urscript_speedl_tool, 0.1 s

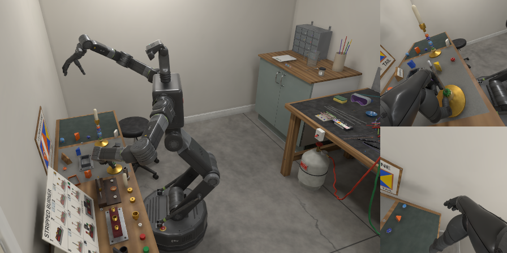R -752 670 1812, 0 100 0, -100 0 -9, 96, tips 15 -12 123, 21 106 124, 4 106 125, -13 107 122, -28 104 102. L -461 1053 1351, 26 95 20, 50 5 -87, 12, tips 18 -27 106, 17 -65 109, 6 -44 68, -10 -41 60, -21 -40 54. Base. Camera 1943, -1 51 86, 100 1 0

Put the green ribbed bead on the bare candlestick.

speedl(in_tool([0.000, 0.000, 0.000, 0.00, 0.00, 0.00]), a=5) # right
rq_move(0) # right
set_thumb([0.000, 0.000, 0.000]) # right
set_index([0.000, 0.000, 0.000]) # right
set_middle([0.000, 0.000, 0.000]) # right
set_ring([0.000, 0.000, 0.000]) # right
set_little([0.000, 0.000, 0.000]) # right
speedl(in_tool([-0.085, -0.095, -0.090, 0.05, -0.01, -0.12]), a=5) # left
rq_move(204) # left
set_thumb([-0.003, 0.010, 0.000]) # left
set_index([-0.001, -0.025, -0.005]) # left
set_middle([0.000, 0.000, 0.020]) # left
set_ring([0.000, 0.000, 0.010]) # left
set_little([-0.002, 0.005, 0.009]) # left
set_base([0.000, 0.000, 0.00])
